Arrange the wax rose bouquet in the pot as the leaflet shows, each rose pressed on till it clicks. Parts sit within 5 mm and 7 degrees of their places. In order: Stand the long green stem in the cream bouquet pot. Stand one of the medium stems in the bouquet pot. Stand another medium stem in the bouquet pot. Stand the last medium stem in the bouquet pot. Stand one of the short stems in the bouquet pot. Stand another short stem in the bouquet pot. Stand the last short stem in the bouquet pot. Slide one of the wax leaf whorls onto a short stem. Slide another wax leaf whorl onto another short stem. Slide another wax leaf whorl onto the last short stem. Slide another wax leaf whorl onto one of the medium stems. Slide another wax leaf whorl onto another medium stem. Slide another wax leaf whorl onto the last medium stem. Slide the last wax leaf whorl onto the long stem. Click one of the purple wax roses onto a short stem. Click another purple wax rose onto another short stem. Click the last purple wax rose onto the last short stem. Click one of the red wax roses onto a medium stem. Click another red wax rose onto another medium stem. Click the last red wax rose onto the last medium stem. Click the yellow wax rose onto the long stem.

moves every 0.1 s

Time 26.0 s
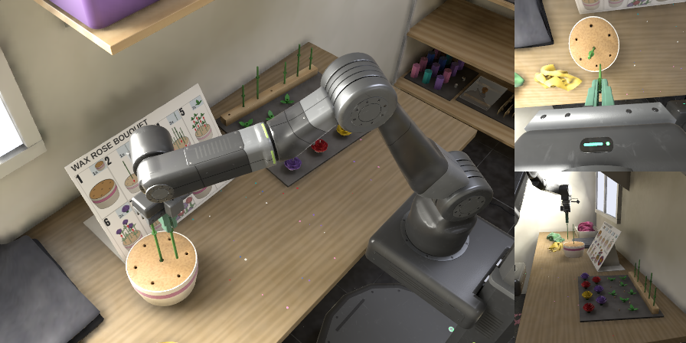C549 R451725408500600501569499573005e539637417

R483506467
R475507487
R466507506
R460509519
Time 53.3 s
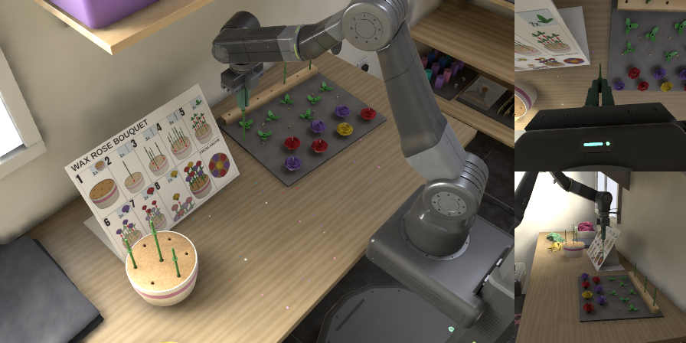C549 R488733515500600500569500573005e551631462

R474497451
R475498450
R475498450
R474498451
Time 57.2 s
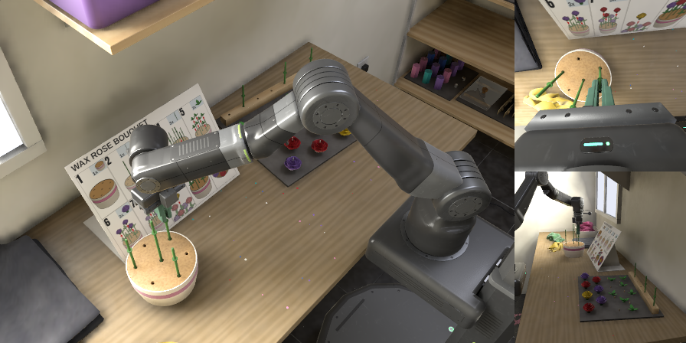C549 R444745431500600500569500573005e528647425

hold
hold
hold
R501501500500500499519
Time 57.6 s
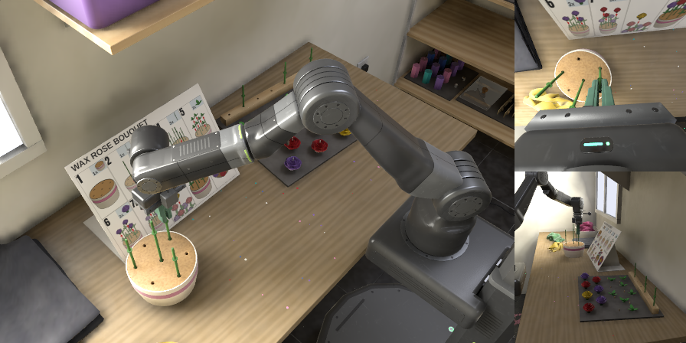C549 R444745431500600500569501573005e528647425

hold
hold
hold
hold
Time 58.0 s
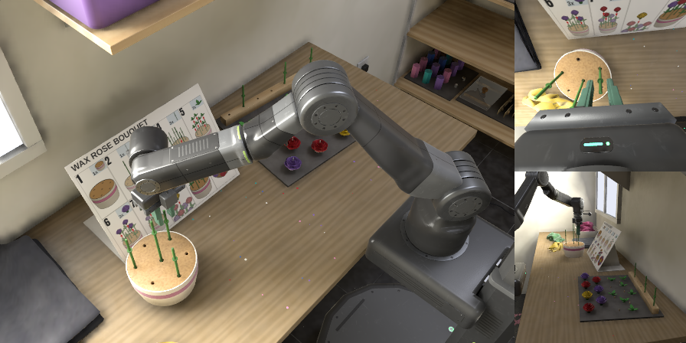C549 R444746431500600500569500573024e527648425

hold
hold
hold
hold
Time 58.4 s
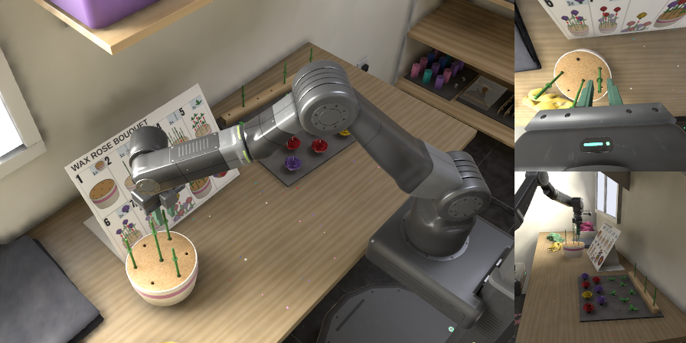C549 R444746431501600500569500573024e527647425

hold
R502497500
R502489500
R502480501
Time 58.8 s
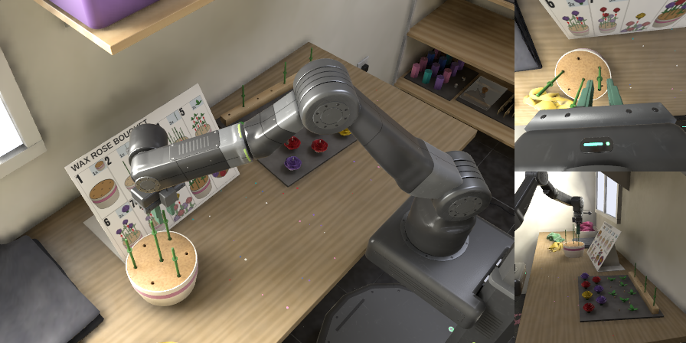C549 R444743431500600500569500573024e528647425

R502473502
R504473506
R509483517500501500500
R515493529500502500500
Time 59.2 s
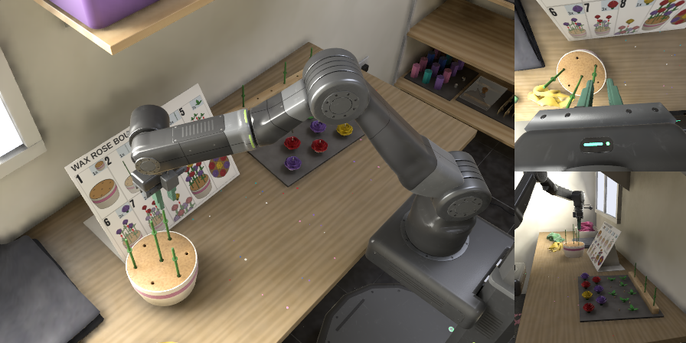C549 R446735436500600500570500572024e532643427

R520500540500503500500
R522502546500504501500
R523503548501504500500
R524503548501504500500
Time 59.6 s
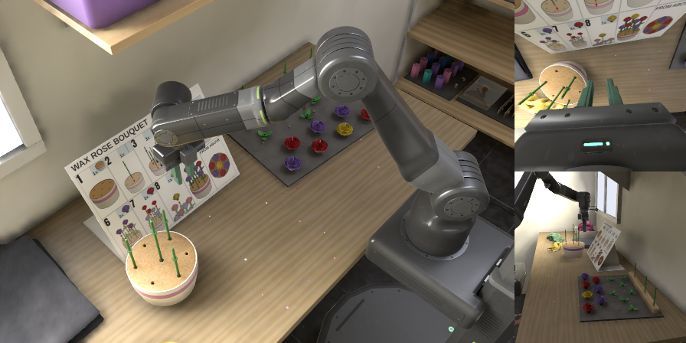C549 R455736456500600500573500568024e536638436

R524503548500504500500
R524502549500504500500
R523502549500504500500
R524503548500504500500
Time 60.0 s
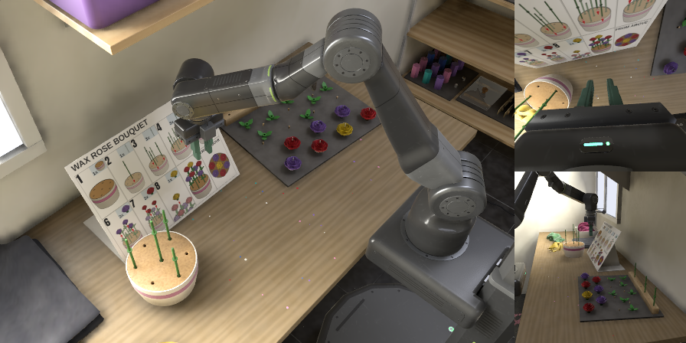C549 R464737477500600499577501563024e540635446

R524503548501504500500
R524503549501504500500
R523502549500504500500
R524503548500504500500
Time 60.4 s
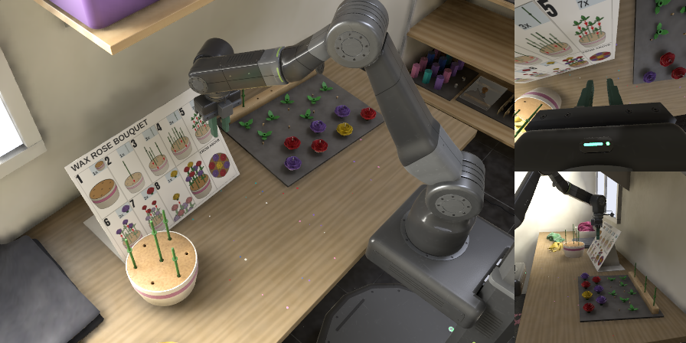C549 R473739495500600499581501559024e544635456

R524503548501504500500
R524503548501504500500
R523502549500504500500
R523503549500504500500
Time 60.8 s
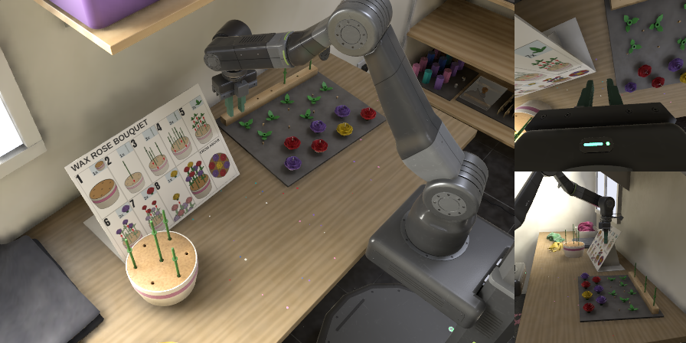C549 R484740519500600499584501554024e546636466

R523504548501504500500
R523506547501504500500
R520510547500503500500
R515515548500502499500
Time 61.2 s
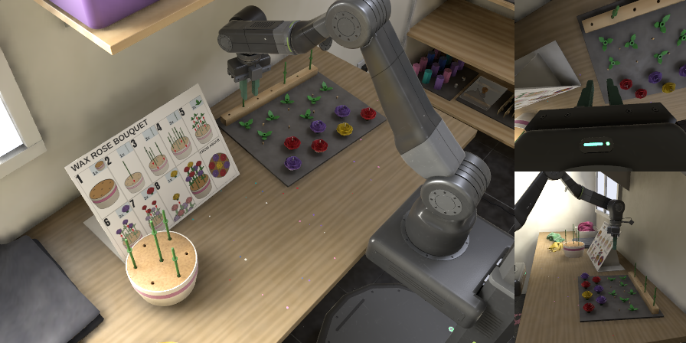C549 R492744540500600499587501549024e547640478

R504517548501503500500
R493518547501504500500
R487518546500504500500
R486517544500503500500
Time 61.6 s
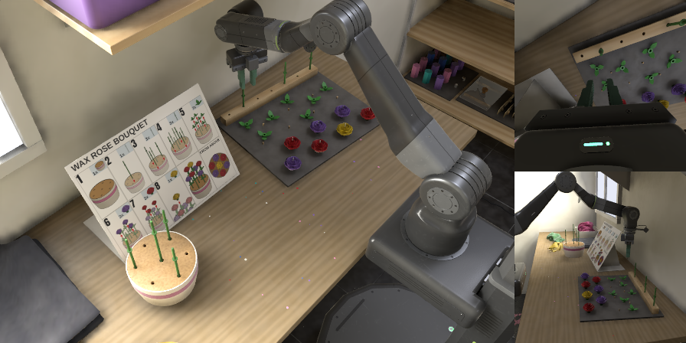C549 R489752560500600499589500545024e542655491

R490513534501502500500
R494508523501502500500
R497503510
R499501503
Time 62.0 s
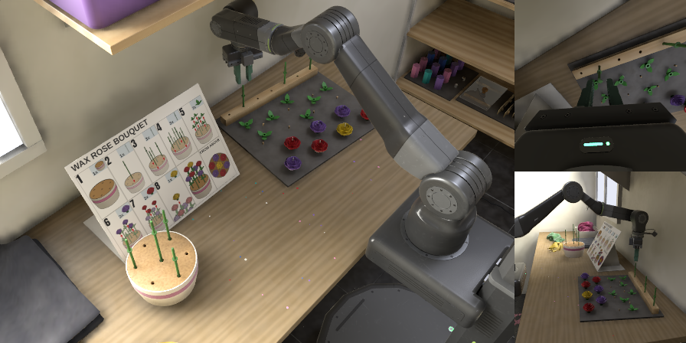C549 R486756569501600500590500543024e538666499

hold
hold
R501499499
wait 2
R500499498
hold
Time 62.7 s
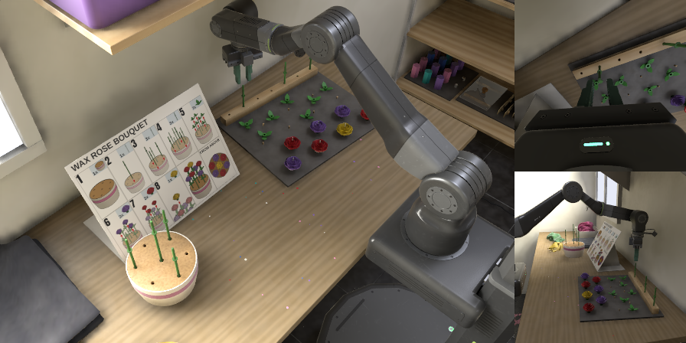C549 R486756569500600500590500543024e538666499

hold
hold
R500506500
R500514499
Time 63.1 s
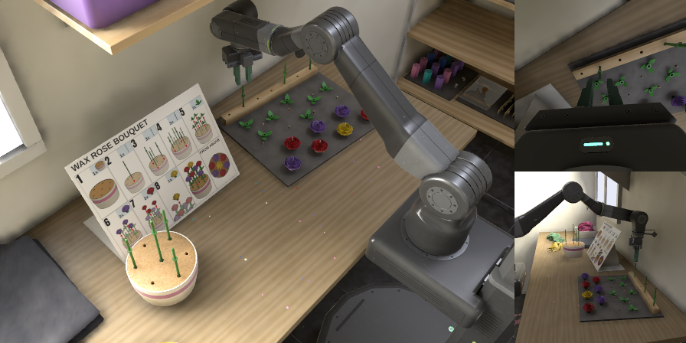C549 R486758569500600500590500543024e538666499

R500522499
R500524499
R500519499
R501511499
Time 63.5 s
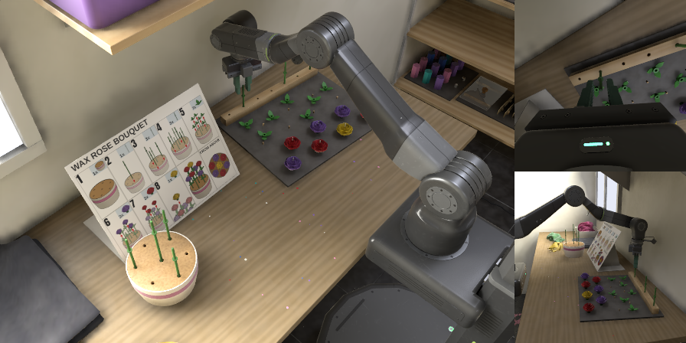C549 R486766569501600500590500543024e536671500

R501504499
hold
hold
R501499499500500501476
hold
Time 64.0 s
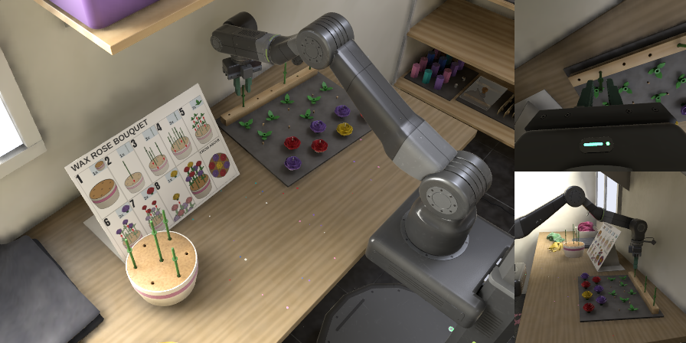C549 R486767569500600500590500543024e536671500

hold
hold
hold
hold
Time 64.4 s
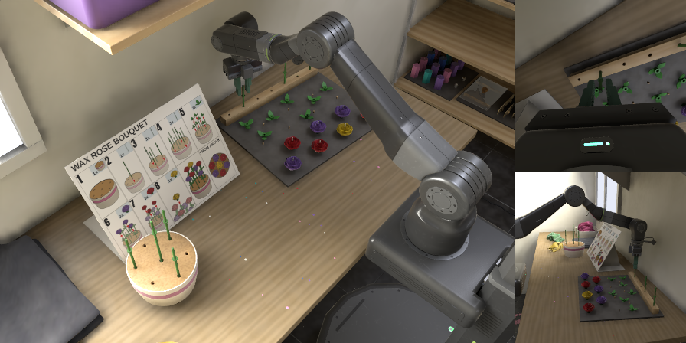C549 R486767569500600500590500543009e536671500

hold
hold
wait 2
R500489499500500500504
R500478499
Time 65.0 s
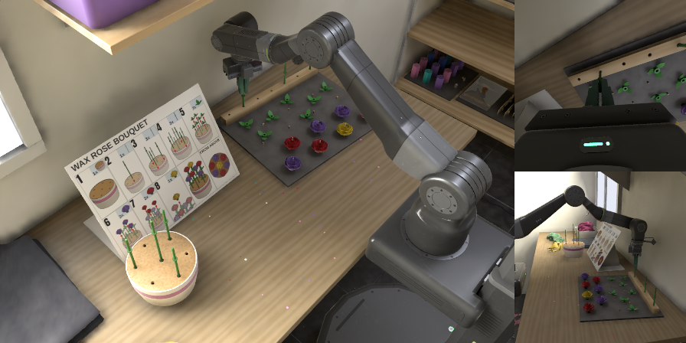C549 R486766569500600500590500543005e537670500

R500468495
R499464488
R496462475500501500500
R494464464500502500500
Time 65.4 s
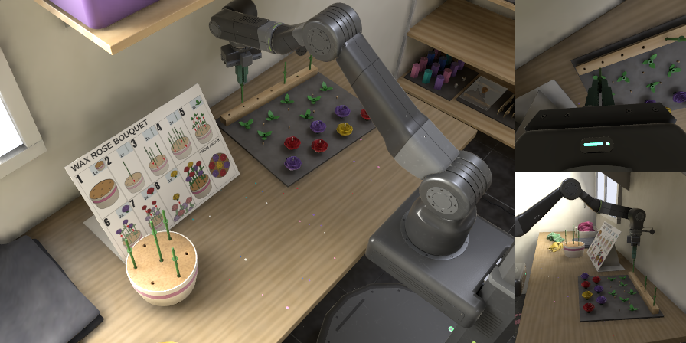C549 R485752564500600500591500542005e539661495

R493465458500503500500
R493465457500503500504
R493464457
R493465457499502500500
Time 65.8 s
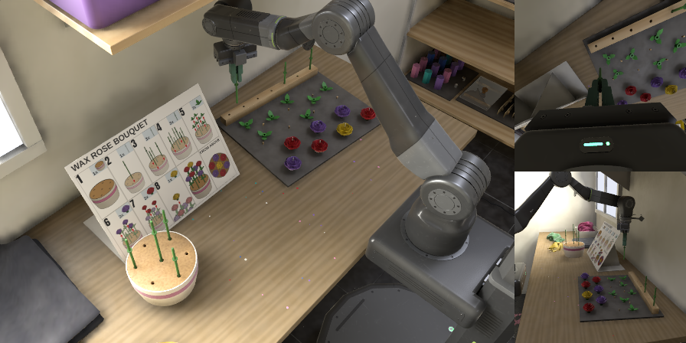C549 R482737546500600501592500539005e542647482

R492466456499503500500
R492468455
R492473452500502500500
R492479450500503500500
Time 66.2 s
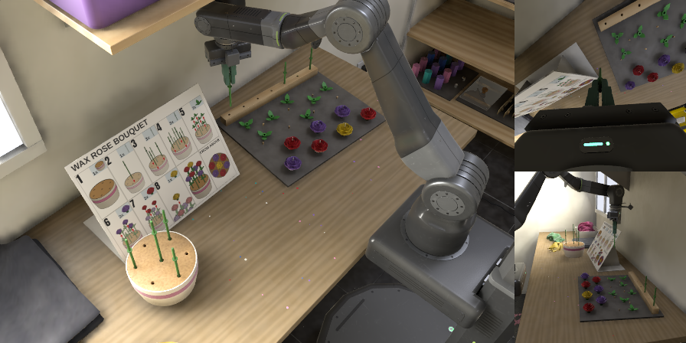C549 R478725529500600500593500536005e546637469

R492485448499503500500
R491490447499503500500
R491494446500504500500
R491496445500504500500
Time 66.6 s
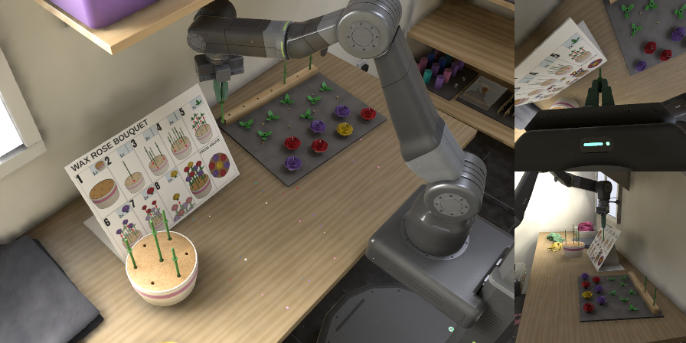C549 R474719504500600501595500531005e549631457

R491496445499503500500
R491495446499503500500
R491496446500504500500
R491496446500504500500
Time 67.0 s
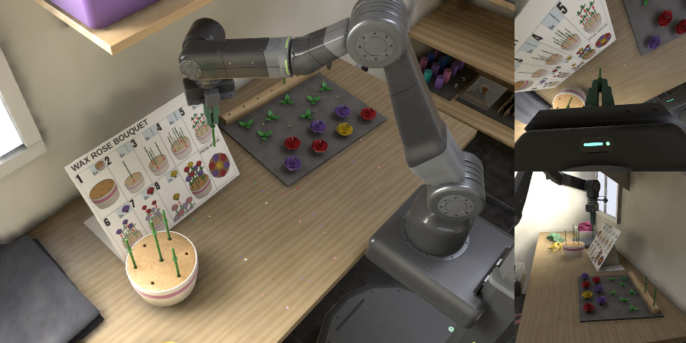C549 R469717480500600501597500526005e551628446

R491496446499503500500
R492496446499503500500
R492495446499504500500
R492495446500504501500
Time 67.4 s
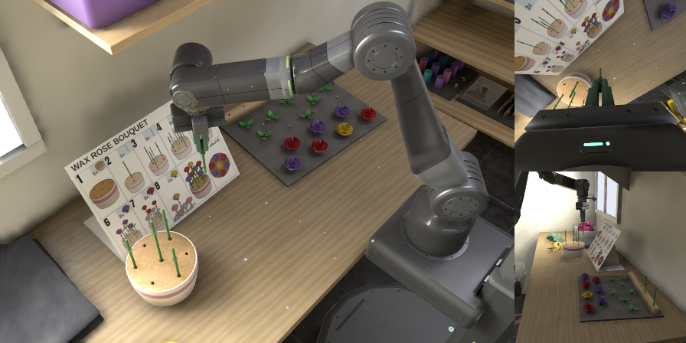C549 R466716459500600500598499521005e551628437

R491496446500503501500
R491496446499503500500
R491495447499504500500
R490496447500504500500
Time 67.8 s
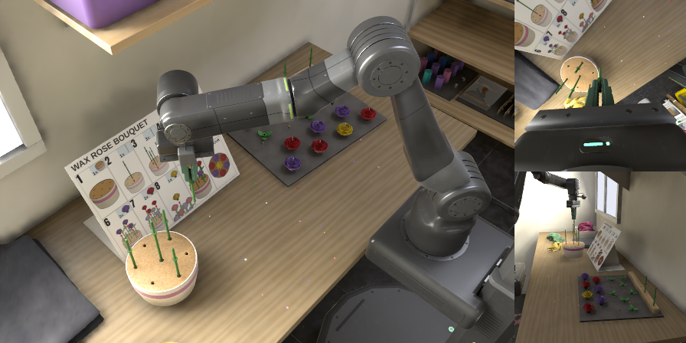C549 R461714433500600500599500515005e549629428

R484496449500503500500
R477497453499502501500
R471503462499502501500
R469512470499502500500
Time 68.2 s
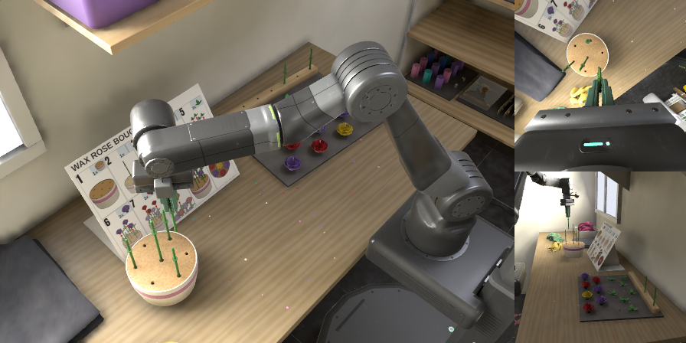C549 R453714415500600500599500512005e542635419

R473528478
R479541484500501500500
R483547487500502501500
R485546488
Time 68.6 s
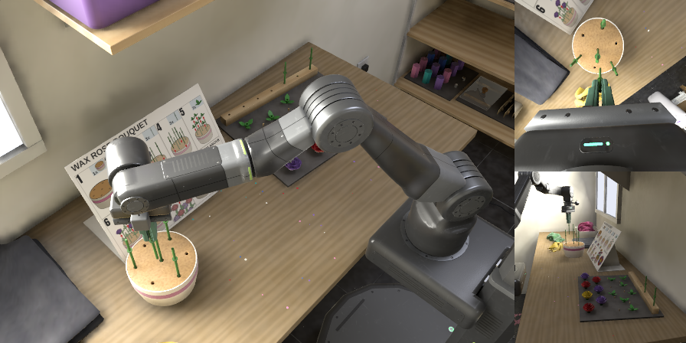C549 R441727406501600500600499509005e530647413

R489537490
R493526493
R498512497
hold
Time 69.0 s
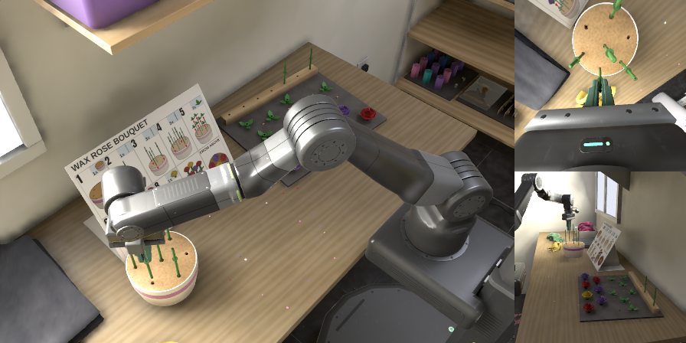C549 R437742402500600500600500508005e525654411

hold
R501499500500501500500
R501499500
hold
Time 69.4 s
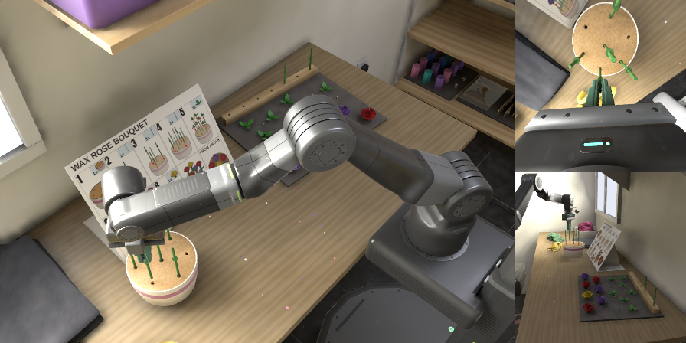C549 R437742402500600500600500507005e525654411

hold
hold
R502499501
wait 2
R501499501
